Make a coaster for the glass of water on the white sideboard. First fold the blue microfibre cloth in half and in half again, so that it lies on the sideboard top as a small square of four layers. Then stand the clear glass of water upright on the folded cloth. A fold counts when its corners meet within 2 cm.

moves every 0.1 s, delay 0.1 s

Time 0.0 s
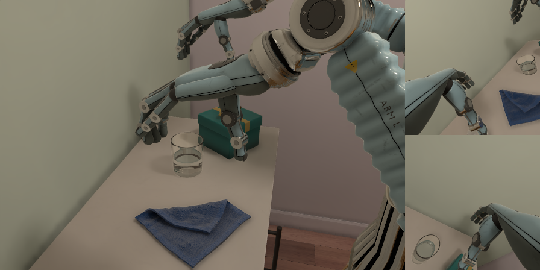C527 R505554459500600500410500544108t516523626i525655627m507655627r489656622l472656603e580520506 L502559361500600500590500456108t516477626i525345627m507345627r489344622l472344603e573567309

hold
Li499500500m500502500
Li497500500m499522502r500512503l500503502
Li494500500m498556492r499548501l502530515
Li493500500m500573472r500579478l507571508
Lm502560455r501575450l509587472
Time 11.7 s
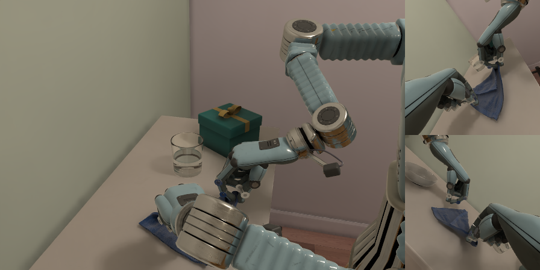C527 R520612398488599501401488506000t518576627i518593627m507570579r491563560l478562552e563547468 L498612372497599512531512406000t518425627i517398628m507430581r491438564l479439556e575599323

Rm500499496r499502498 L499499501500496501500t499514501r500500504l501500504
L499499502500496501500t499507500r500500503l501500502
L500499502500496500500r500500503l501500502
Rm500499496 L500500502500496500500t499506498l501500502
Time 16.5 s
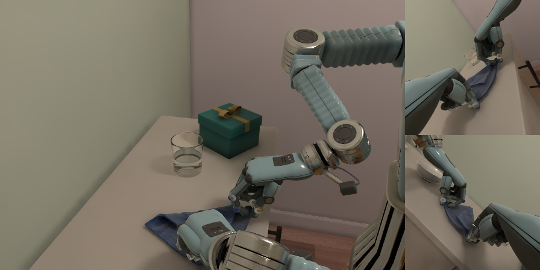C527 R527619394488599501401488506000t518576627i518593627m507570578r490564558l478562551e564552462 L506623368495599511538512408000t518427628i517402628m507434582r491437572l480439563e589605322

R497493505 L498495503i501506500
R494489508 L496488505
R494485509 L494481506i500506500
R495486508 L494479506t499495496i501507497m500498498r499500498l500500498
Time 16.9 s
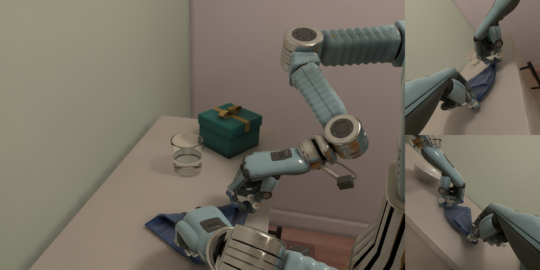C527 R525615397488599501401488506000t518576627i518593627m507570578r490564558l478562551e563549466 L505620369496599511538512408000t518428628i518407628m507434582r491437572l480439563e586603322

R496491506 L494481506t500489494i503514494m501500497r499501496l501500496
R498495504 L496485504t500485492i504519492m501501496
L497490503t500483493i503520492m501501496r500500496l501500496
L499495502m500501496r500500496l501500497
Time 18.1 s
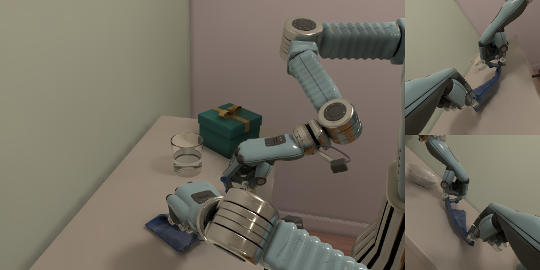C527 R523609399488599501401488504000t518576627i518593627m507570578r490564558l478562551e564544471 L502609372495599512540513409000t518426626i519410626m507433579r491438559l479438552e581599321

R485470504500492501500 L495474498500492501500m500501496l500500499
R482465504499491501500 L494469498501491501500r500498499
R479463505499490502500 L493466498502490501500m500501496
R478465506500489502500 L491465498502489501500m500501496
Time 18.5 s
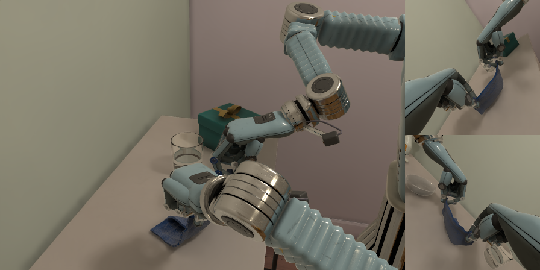C527 R515595401486599499401486492000t518576627i518593627m507570578r490564558l478562551e565535479 L499597370493599512550514415000t517426626i519410626m507432577r490436558l478438551e579595318

R476467505500489501500 L489466498501489501500m500501496
R475470504499489501500 L488468499501488501500m500501496r499499500
R473474504499489501500 L486470499501488501500m500501496
R472478505499489501500 L484474499501488501500m500501496
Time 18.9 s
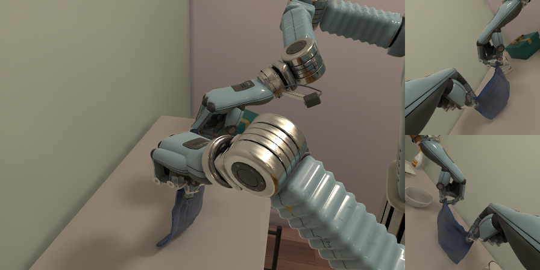C527 R504581402485599496404484475000t518576627i518593627m507570578r490564558l478562551e569528487 L494583370490599512565516425000t517426626i519410627m507432574r490435558l478438551e575588316

R472482504499490502500 L483480500500489501500m500500496
R473486503499491502500m501499496 L482485500500490501500m500500496
R475492503500493501500 L482490500500492501500m500500496e488493503
R476496502500494500500 L483493501501494501500m500500496
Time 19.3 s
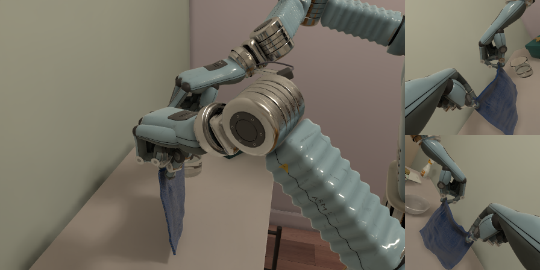C527 R492574404484598493409483461000t518576627i518593627m507570578r490564558l478562551e569527488 L486574369487599511576517437000t517426626i519410627m507432571r490435558l478438551e569583316

R479499501500496500500m500499496 L485497501500496500500m500500496
R484500502500497501500 L488499500500497500500
R490501501 L493500500500498501500
R493501501499499500500m500499496 L496500501500499501500
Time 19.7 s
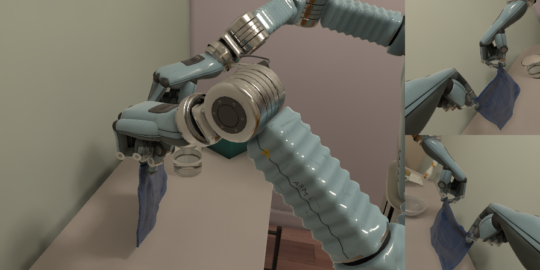C527 R484573404485599493412483456000t518576627i518593627m507571577r490564558l478562551e568527486 L480573369487599510579517441000t517426626i519410627m507431568r490435558l478438551e567581317

Rm500499496 L498500501500499500500
Rm500499496
Rm500499496
Rm500499496
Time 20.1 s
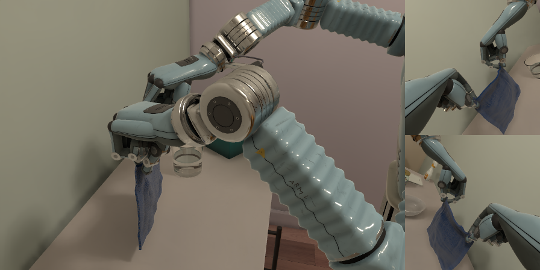C527 R482574404485598492412483455000t518576627i518593627m507571575r490564558l478562551e568528485 L478574369486599510580517442000t517426626i519410627m507431567r490435558l478438551e566581317

Rm500499496
Rm500500496
Rm500500496
R501499501
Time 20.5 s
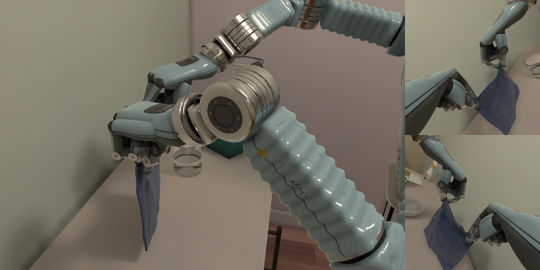C527 R482574404485598492412483455000t518576627i518593627m507571572r490564558l478562551e568528485 L478574369486599510580517442000t517426626i519410627m507431567r490435558l478438551e566581317

Rm500499497
hold
hold
Rm500498498
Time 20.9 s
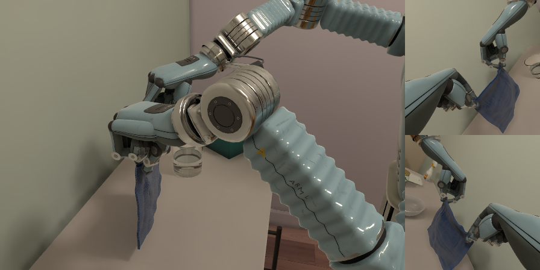C527 R482574404485598492412483455000t518576627i518593627m507571569r490564558l478562551e568528485 L479574369486599510580517442000t517426626i519410627m507431567r490435558l478438551e566581317

hold
hold
Rm500498498
hold
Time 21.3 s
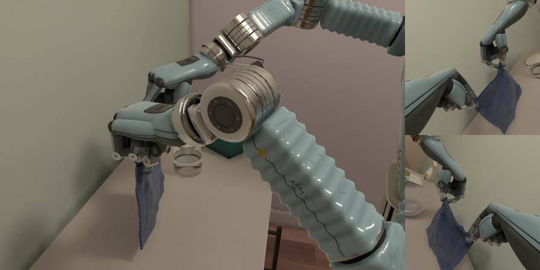C527 R482574404485598492412483455000t518576627i518593627m507570569r490564558l478562551e568528485 L478574369486599510580517442000t517426626i519410627m507431567r490435558l478438551e566581317

hold
hold
Rm501499498
hold
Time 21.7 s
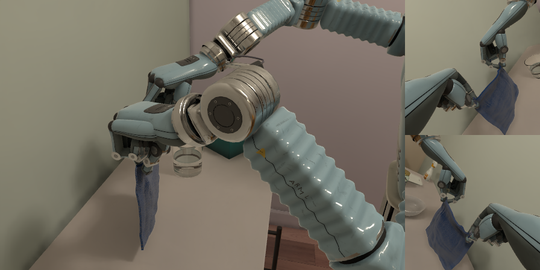C527 R482574404485598492412483455000t518576627i518593627m507570569r490564558l478562551e568528485 L478574369486599510580517442000t517426626i519410627m507431567r490435558l478438551e566581317

hold
hold
hold
Rm500498498
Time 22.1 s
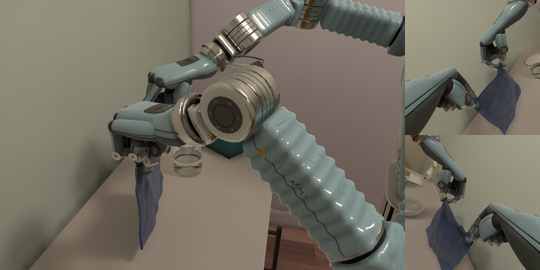C527 R482574404485598492412483455000t518576627i518593627m507570568r490564558l478562551e568528485 L478574369486599510580517442000t517426626i519410627m507431567r490435558l478438551e566581317

hold
hold
hold
hold
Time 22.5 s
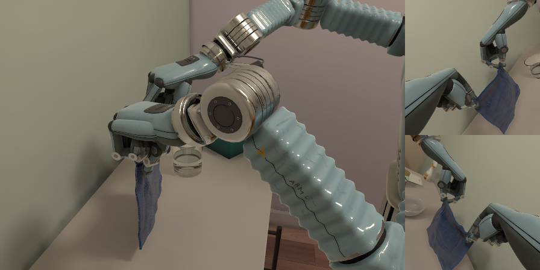C527 R482574404485598492412483455000t518576627i518593627m507570568r490564558l478562551e568528485 L478574369486599510580517442000t517426626i519410627m507431567r490435558l478438551e566581317

hold
hold
hold
hold
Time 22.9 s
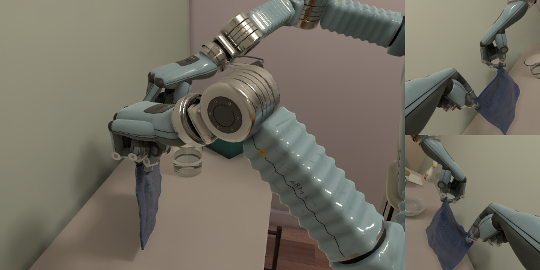C527 R482574404485598492412483455000t518576627i518593627m507570568r490564558l478562551e568528485 L478574369486599510580517442000t517426626i519410627m507431567r490435558l478438551e566581317

hold
hold
R501503499 L501503499
R501507498 L501507498
R503513497 L502513496
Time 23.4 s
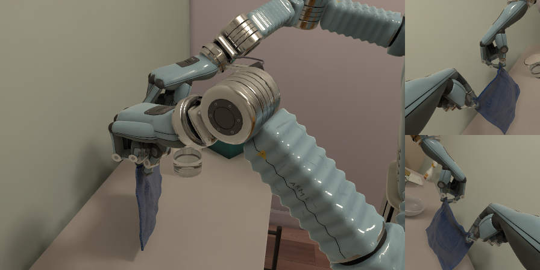C527 R482575404485598492412483455000t518576627i518593627m507570568r490564558l478562551e568528485 L479575369486599510580517442000t517426626i519410627m507431567r490435558l478438551e566582317

R505519496 L505518496
R510524496501500499500 L510523496499500499500
R515526497 L515526496
R519527497501500498500 L519527496499500498500
